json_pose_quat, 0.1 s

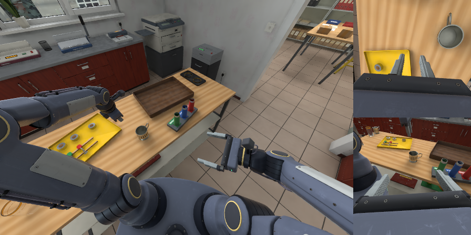R 270 -75 242, 31 88 -36, 95 -29 12, 110. L 413 394 176, 29 12 -95, -54 -80 -27, 35. Base. Camera 46 11 686, 63 9 -78, 15 -99 0
{"right": {"position": [0.270, -0.075, 0.242], "rotation": [0.296, -0.642, -0.518, -0.482], "gripper": 0.110}, "left": {"position": [0.413, 0.394, 0.176], "rotation": [0.104, -0.942, 0.298, -0.120], "gripper": 0.035}, "base": [0.000, 0.000, 0.000]}

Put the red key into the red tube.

{"left": {"position": [0.385, 0.449, 0.168], "rotation": [0.064, -0.906, 0.409, -0.090], "gripper": 0.039}}
